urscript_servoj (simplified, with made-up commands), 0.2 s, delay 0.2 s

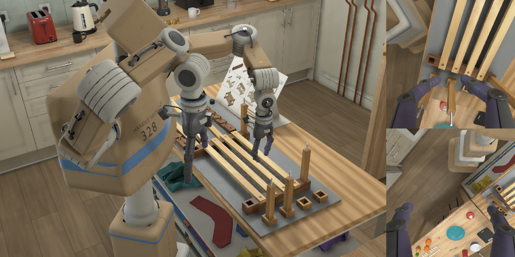R joints 145 28 -100 117 -83 50 88, 284 -200 526, 0 0 -100, 0 100 0, 126, tips 0 -74 146, 0 74 147. L joints 95 36 -112 102 -71 0 40, 380 270 224, 0 0 -100, 42 91 0, 34, tips 0 25 146, 0 -25 147. Torso joints 750. Base. Camera 555 -1031 1161, -27 81 -53, 96 29 -5
right: servoj([2.5276, 0.4930, -1.7466, 2.0435, -1.4476, 0.8742, 1.5309])
right: rq_move(0)
right: set_thumb([0.000, -0.074, 0.146])
right: set_index([0.000, 0.074, 0.147])
left: servoj([1.6623, 0.6229, -1.9505, 1.7797, -1.2330, 0.0070, 0.7051])
left: rq_move(187)
left: set_thumb([0.000, 0.025, 0.146])
left: set_index([0.000, -0.025, 0.147])
set_torso([0.750])
set_base([0.000, 0.000, 0.0000])

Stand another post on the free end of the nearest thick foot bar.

right: servoj([2.5282, 0.4946, -1.7452, 2.0450, -1.4475, 0.8755, 1.5319])
left: servoj([1.6943, 0.2977, -1.9645, 1.5117, -1.2197, 0.1335, 0.5059])
